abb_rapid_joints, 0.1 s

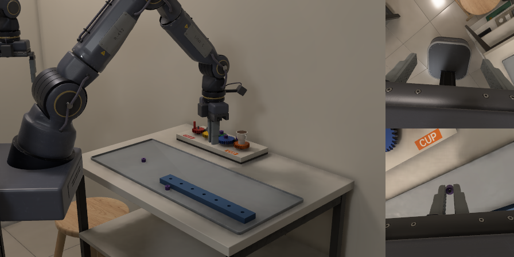R joints 57 25 -5 93 -11 45 16, 266 -597 90, -1 0 -100, -94 -35 1, 12. L joints -34 34 -6 91 -16 67 37, 445 27 242, 0 0 -100, 0 -100 0, 110. Torso joints 538. Base. Camera -1173 -499 615, 95 -2 -32, -3 -100 -1
T_ROB_R: MoveAbsJ [56.7,25.0,-4.8,93.4,-11.2,44.9,15.5], vmax, fine, tool0;
T_ROB_R: g_MoveTo 12.1;
T_ROB_L: MoveAbsJ [-34.3,33.5,-5.8,90.9,-15.5,66.6,36.7], vmax, fine, tool0;
T_ROB_L: g_MoveTo 110.0;
Set_torso [538.5];
Set_base [0.0,0.0,0.0];

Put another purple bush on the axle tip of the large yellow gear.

T_ROB_R: MoveAbsJ [51.1,29.8,-4.8,85.8,-11.7,48.5,21.1], vmax, fine, tool0;
T_ROB_R: g_MoveTo 0.0;
Set_base [-0.1,0.0,0.0];
